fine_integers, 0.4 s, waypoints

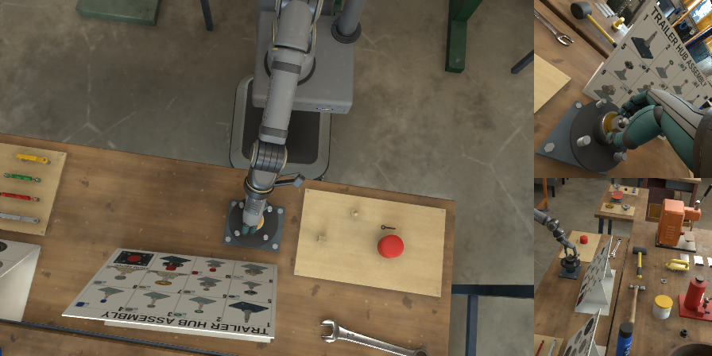R 535 -57 121, -2 0 -100, 95 -31 -2, 33, tips 13 16 104, 18 62 105, 3 62 106. Base. Camera 685 -26 1172, -23 -1 -97, -8 100 1
53522,-5657,12060,-25309,-18404,253,3342,1307,1626,10442,1780,6226,10504,346,6229,10564,0,0,0

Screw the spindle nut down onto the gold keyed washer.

53687,-5959,12404,-19047,-25008,-80,2654,1307,2126,10442,1780,5826,10504,348,5628,10465,-5,11,0
